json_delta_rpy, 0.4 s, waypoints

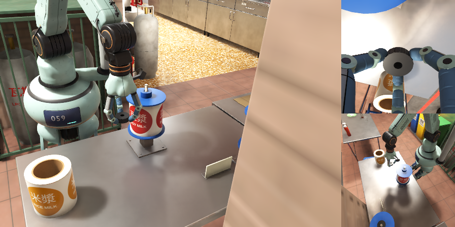R 412 215 204, -1 0 -100, 100 7 -1, 37, tips 0 -26 146, 23 13 146, -23 13 146. Camera 1162 130 659, -82 27 -51, 29 96 4

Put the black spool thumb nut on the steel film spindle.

{"arm": {"position": {"x": -23.0, "y": 23.1, "z": 72.3}, "rotation": {"roll": 0.4, "pitch": 0.1, "yaw": 40.4}, "grip": 0.15, "thumb": {"thumb_x": 0.0, "thumb_y": 16.5, "thumb_z": -7.0}, "index": {"index_x": -20.5, "index_y": -11.5, "index_z": -10.8}, "middle": {"middle_x": 20.7, "middle_y": -11.9, "middle_z": -10.9}}}
